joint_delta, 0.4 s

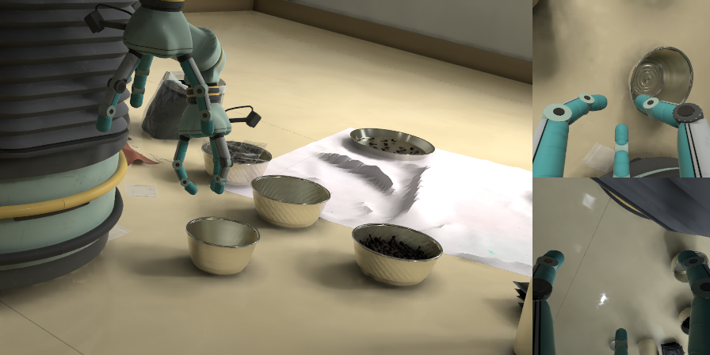R joints 43 4 -78 87 79 -113 23, 379 50 324, 0 0 -100, 0 100 0, 142, tips 0 -82 147, 71 41 147, -71 41 147. L joints -16 1 32 79 42 -64 144, 234 365 114, 30 -6 -95, 94 -18 30, 40, tips 0 28 147, 24 -14 146, -25 -14 147. Torso joints 13. Camera 1217 -794 656, -56 76 -32, 77 63 14

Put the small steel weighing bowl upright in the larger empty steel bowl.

R500500500499499501499500 L545505432369434629507499t500500500i499500500m500500500
